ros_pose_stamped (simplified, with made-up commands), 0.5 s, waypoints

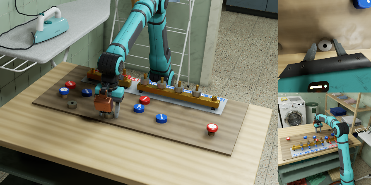R 839 149 29, 0 0 -100, -30 96 0, 56. Base. Camera 2171 1005 1004, -77 -42 -48, -50 86 6
pose: {position: {x: 0.8388, y: 0.1493, z: 0.0293}, orientation: {x: 0.150, y: -0.989, z: 0.000, w: 0.001}}
gripper: {position: 0.0562}
base: {forward: 0.0000, left: 0.0000, turn_left: 0.000}

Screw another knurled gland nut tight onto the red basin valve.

pose: {position: {x: 0.8386, y: 0.1500, z: 0.0295}, orientation: {x: 0.150, y: -0.989, z: 0.001, w: 0.001}}
gripper: {position: 0.0292}
base: {forward: -0.0001, left: 0.0001, turn_left: 0.000}
